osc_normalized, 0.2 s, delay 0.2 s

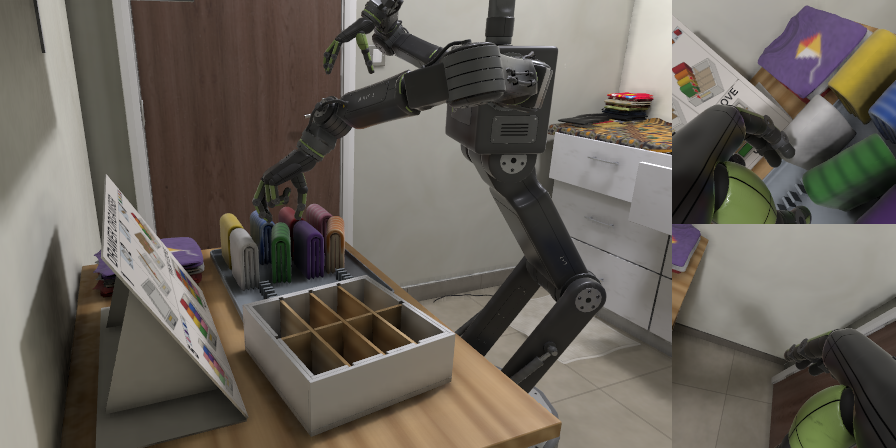R 364 -188 423, 0 0 -100, 100 0 0, 96, tips 15 -12 123, 21 106 124, 4 106 125, -13 107 122, -28 104 102. L 542 278 158, -1 2 -100, -100 -8 1, 44, tips 15 -17 124, 24 -76 125, 6 -77 125, -10 -40 66, -21 -39 60. Base. Camera 506 1311 488, -7 -94 -32, -100 7 0

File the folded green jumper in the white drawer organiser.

[0.000, -0.002, 0.000, 0.000, 0.000, 0.000, -1.00, 0.000, 0.000, 0.000, 0.000, 0.000, 0.000, 0.000, 0.000, 0.000, 0.000, 0.000, 0.000, 0.000, 0.000, 0.000, 0.009, -0.047, -0.031, 0.004, 0.002, -0.021, 0.08, 0.000, 0.000, 0.000, 0.000, 0.000, 0.000, 0.000, 0.000, 0.000, 0.000, 0.000, 0.000, 0.000, 0.000, 0.000, 0.000, 0.000, 0.000]
